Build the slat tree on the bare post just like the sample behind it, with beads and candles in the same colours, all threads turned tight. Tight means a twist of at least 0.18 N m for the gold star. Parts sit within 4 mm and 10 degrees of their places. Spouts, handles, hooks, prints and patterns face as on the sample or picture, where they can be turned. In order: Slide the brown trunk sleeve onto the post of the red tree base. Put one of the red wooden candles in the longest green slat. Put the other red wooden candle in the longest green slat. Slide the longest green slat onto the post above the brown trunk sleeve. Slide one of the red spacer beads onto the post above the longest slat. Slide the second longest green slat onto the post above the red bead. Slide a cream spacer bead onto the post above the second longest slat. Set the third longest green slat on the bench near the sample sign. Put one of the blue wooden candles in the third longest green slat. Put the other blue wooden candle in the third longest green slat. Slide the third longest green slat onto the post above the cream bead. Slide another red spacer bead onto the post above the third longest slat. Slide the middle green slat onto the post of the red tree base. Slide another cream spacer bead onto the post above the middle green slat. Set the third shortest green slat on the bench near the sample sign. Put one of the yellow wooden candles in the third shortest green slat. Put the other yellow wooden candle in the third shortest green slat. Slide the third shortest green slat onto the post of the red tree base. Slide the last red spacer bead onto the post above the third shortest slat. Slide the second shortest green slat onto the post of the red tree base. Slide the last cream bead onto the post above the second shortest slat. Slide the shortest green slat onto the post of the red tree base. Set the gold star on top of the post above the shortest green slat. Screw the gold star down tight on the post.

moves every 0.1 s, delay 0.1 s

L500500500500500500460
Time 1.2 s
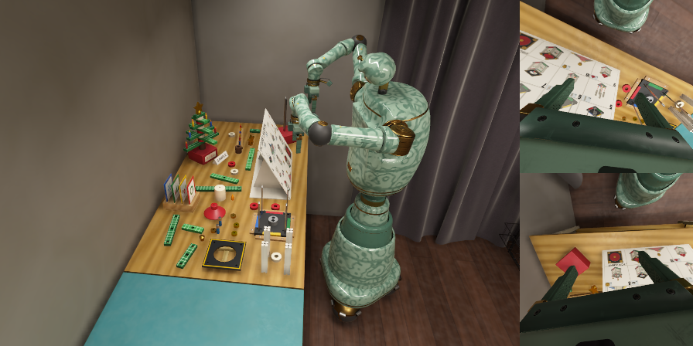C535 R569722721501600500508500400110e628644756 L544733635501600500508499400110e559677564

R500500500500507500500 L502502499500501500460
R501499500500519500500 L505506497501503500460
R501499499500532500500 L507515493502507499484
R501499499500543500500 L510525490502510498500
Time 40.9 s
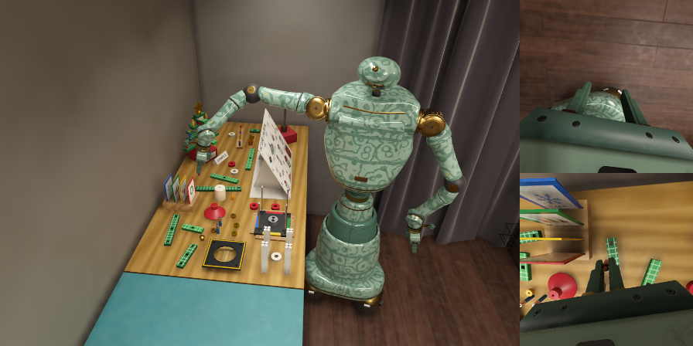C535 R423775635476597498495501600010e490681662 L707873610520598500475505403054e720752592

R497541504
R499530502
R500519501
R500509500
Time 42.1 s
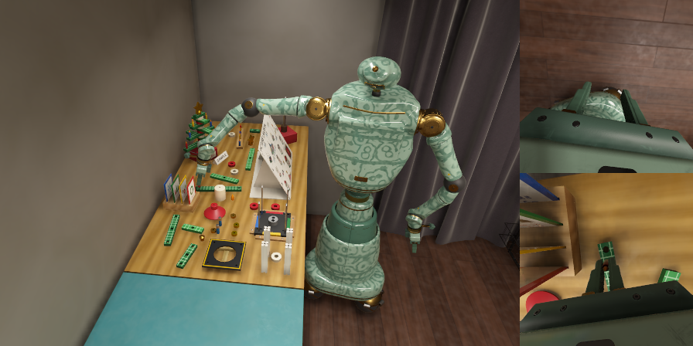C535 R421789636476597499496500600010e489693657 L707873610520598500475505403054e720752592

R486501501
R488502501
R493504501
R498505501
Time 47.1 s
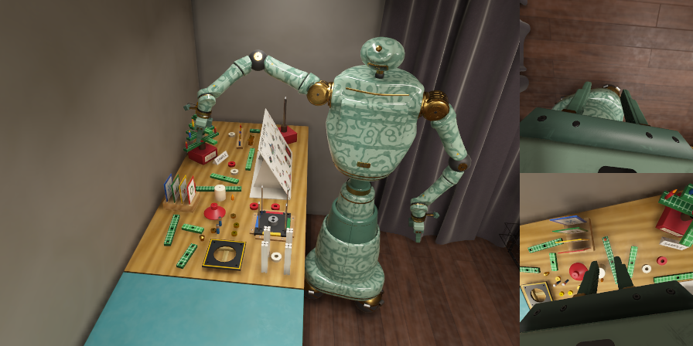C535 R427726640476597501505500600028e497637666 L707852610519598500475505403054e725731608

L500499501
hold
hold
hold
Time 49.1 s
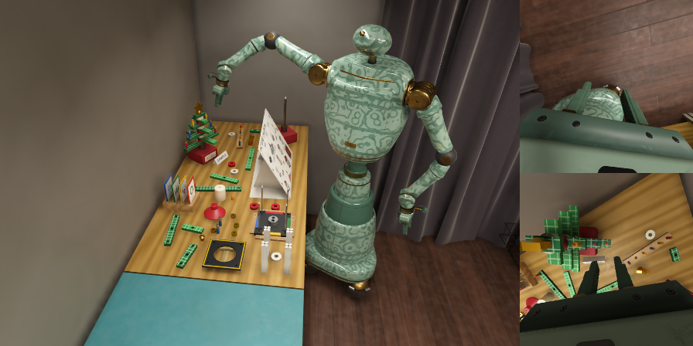C535 R442726748478597510539500592028e518636753 L695852624518598493443505418054e710731618

B467480451
B470482455
B475485462
B481489473
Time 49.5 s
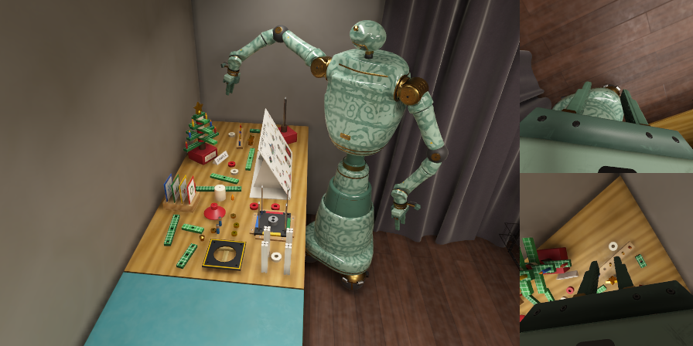C535 R456726789480597512551500586028e531636782 L689852631517598491433505426054e703731623

B490494485
hold
hold
hold
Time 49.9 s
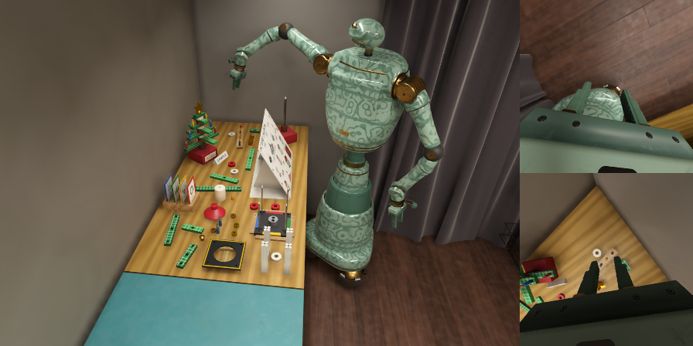C535 R461726800480597513555500584028e534636787 L688852633517598490430505429054e702731624

hold
hold
hold
hold
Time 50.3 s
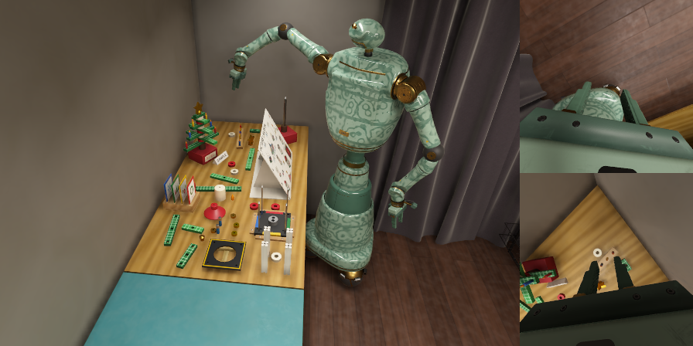C535 R460726800480597513555500584028e534636787 L687852633517598490430505429054e702731624

R503505499500502500500
R507511499500505500500
R509522499500508500500
R509531499500512500500
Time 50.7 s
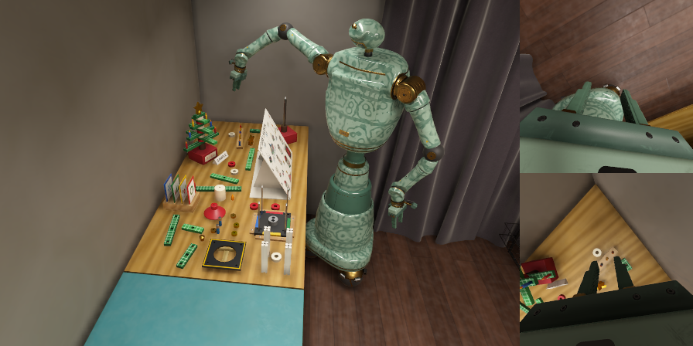C535 R462729799481597514559500581028e533637787 L688852633517598490430505429054e702731624

R509542499500515500500
R508549499500518500500
R507553500500519500500
R505552500500519500500
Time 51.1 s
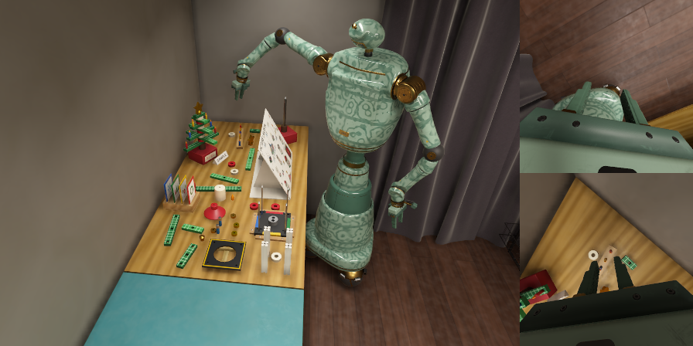C535 R466748799485597518576500565028e527648786 L687852633517598490430505429054e702731624

R504548500500517500500
R504544501500515500500
R502539501500511500500
R501534500500508501500
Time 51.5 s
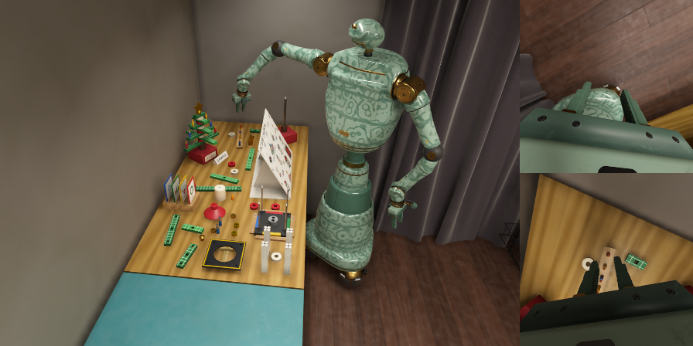C535 R467768799490597521589499546028e526667787 L687852633517598490430505429054e702731624

R500526499
R500517499
R501509500501500500500
hold
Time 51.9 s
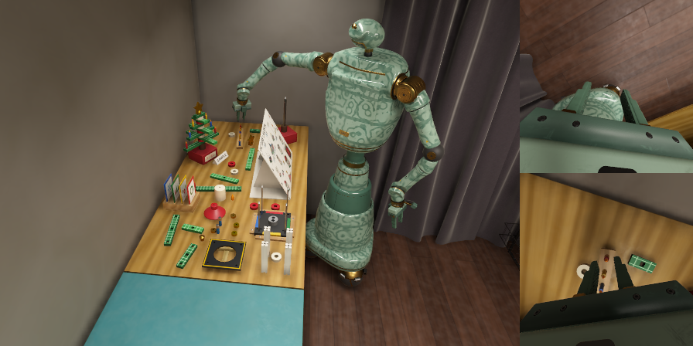C535 R468778799490597522591500541028e527677787 L687852633517598490430505429054e702731624

R500499500500500500500
R500499500
hold
hold
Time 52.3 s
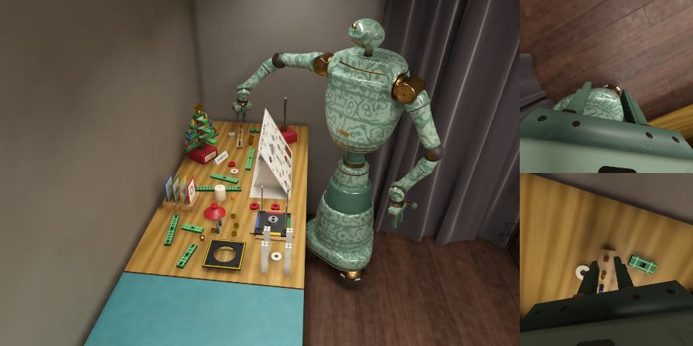C535 R468778799490597522591500541028e527677787 L687852633517598490430505429054e702731624

hold
R499505499
R498511497
R499518497
R499521499
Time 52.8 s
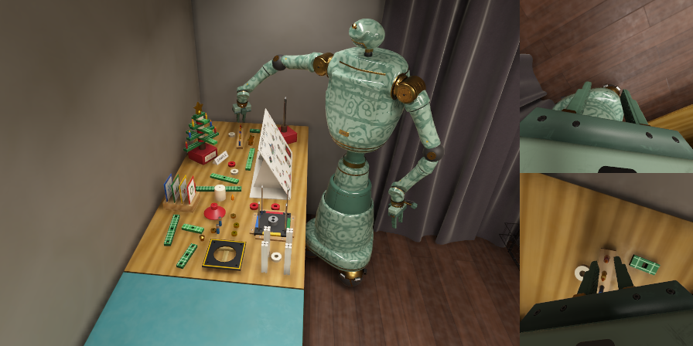C535 R467783798490597522591500541028e527682786 L687852633517598490430505429054e702731624

R500523500
R500521500
R500517500
R500513500
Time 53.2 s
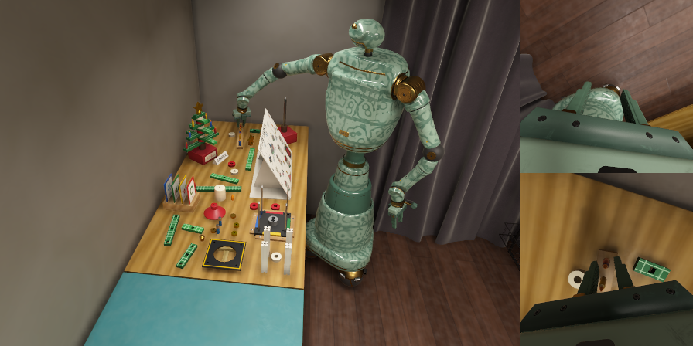C535 R467792798490597522591500541028e528692782 L687852633517598490430505429054e702731624

R500507500
hold
hold
R500499501500501500472
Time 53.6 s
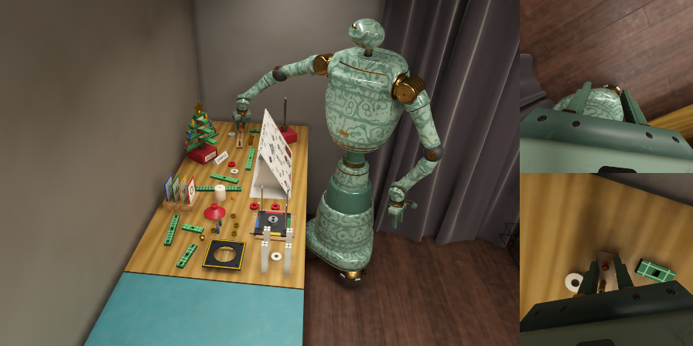C535 R467793798490597522591500541028e528694781 L687852633517598490430505429054e702731624

hold
R500500500500500500500
hold
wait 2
R501492500
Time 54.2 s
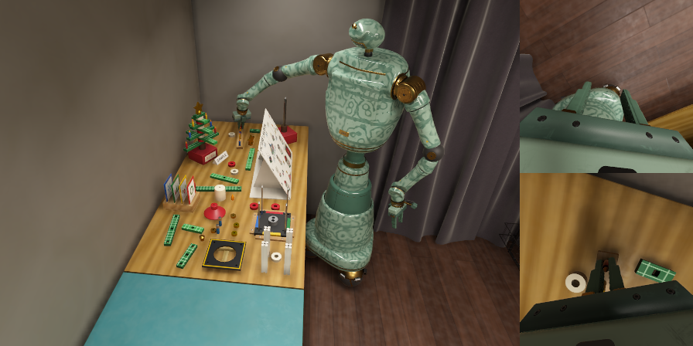C535 R467793798490597522591500541010e528694781 L688852633517598490430505429054e702731624

R501483499
R500472499500501500500
R501466497500502500500
R504465491500506500500
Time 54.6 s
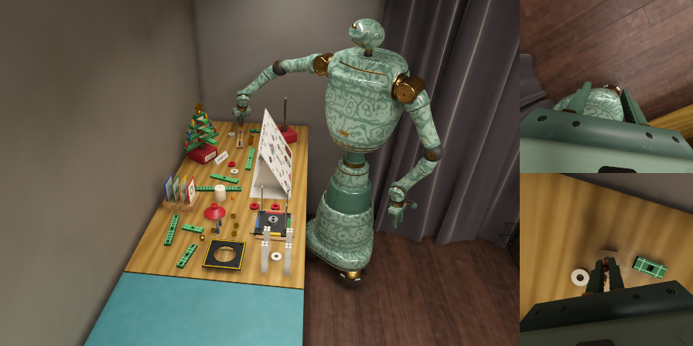C535 R467783798490597523592500539010e527683786 L687852633517598490430505429054e702731624

R507469484499511499500
R509476479499515499500
R510483475500517499500
R511489474500517499500
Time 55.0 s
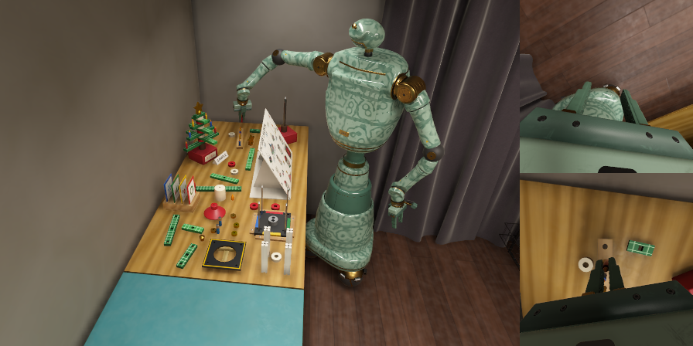C535 R471773790495597524598500520010e526671787 L688852633517598490430505429054e702731624

R510493475500516500500
R509496478500514500500
R508498482499511499500
R506499487499508499500
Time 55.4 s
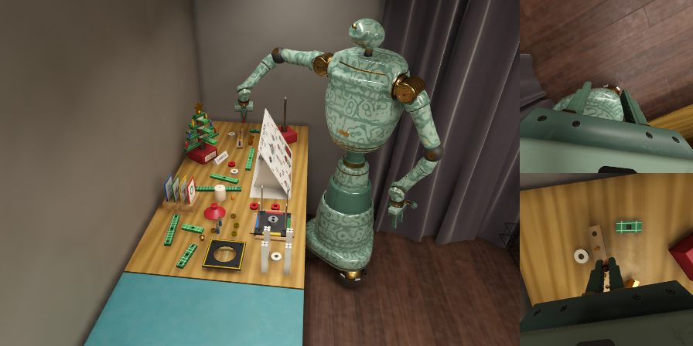C535 R475771780500597524600500500010e526670786 L687852633517598490430505429054e702731624

R503500492500505500500
R501500496
hold
hold
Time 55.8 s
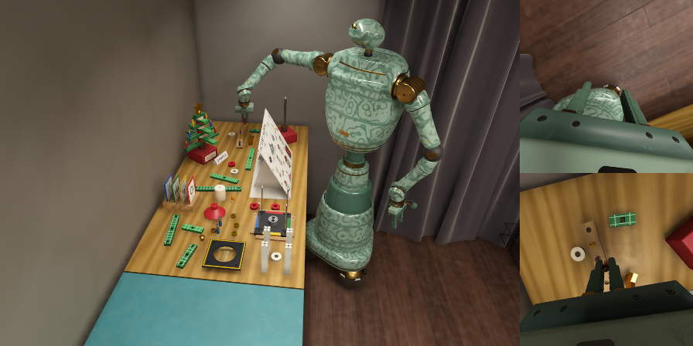C535 R475771778501597524600500495010e526671786 L687852633517598490430505429054e702731624

hold
B502501505
B508506518
B515511536
B521516551
